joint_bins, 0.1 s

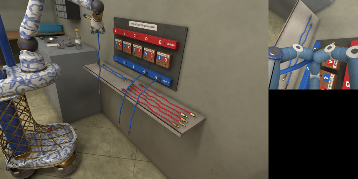R joints 31 19 -9 91 -131 -91 123, 493 -107 1142, 28 71 -65, 92 -2 38, 6, tips 0 -8 133, 8 4 126, -13 11 133. Torso joints 514. Base. Camera -50 -1236 1314, 56 69 -46, 79 -61 4

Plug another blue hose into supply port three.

130 133 125 131 131 138 126 0 128 128 128 128 128 128 128 128 128 128 128 128 128
